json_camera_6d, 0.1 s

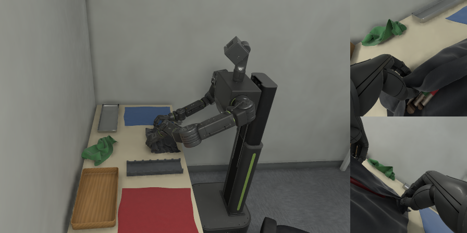R -136 70 1834, -66 75 10, -67 -53 -51, 0, tips 14 32 105, 18 42 105, 4 39 105, -11 38 102, -23 40 91. L -142 174 1698, -2 64 77, 99 -10 10, 26, tips 13 -19 105, 18 -56 105, 4 -58 105, -10 -51 102, -23 -53 92. Base. Camera 1069, 7 -85 -52
{"right": {"position": [-0.136, 0.070, 1.834], "rotation": [0.332, 0.403, -0.853, -0.675, -0.531, -0.513], "gripper": 0.000, "thumb": [0.014, 0.032, 0.105], "index": [0.018, 0.042, 0.105], "middle": [0.004, 0.039, 0.105], "ring": [-0.011, 0.038, 0.102], "little": [-0.023, 0.040, 0.091]}, "left": {"position": [-0.142, 0.174, 1.698], "rotation": [-0.145, -0.763, 0.630, 0.989, -0.101, 0.105], "gripper": 0.026, "thumb": [0.013, -0.019, 0.105], "index": [0.018, -0.056, 0.105], "middle": [0.004, -0.058, 0.105], "ring": [-0.010, -0.051, 0.102], "little": [-0.023, -0.053, 0.092]}, "base": [0.000, 0.000, 0.000]}

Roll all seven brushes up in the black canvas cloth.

{"right": {"position": [-0.136, 0.070, 1.834], "rotation": [0.332, 0.403, -0.853, -0.674, -0.531, -0.514], "gripper": 0.001, "thumb": [0.017, 0.063, 0.089], "index": [0.016, 0.025, 0.097], "middle": [0.004, 0.031, 0.101], "ring": [-0.011, 0.038, 0.102], "little": [-0.023, 0.040, 0.091]}, "left": {"position": [-0.142, 0.174, 1.698], "rotation": [-0.145, -0.764, 0.629, 0.989, -0.101, 0.105], "gripper": 0.024, "thumb": [0.013, -0.020, 0.104], "index": [0.018, -0.056, 0.105], "middle": [0.004, -0.056, 0.105], "ring": [-0.010, -0.051, 0.102], "little": [-0.023, -0.052, 0.092]}, "base": [0.000, 0.000, 0.000]}
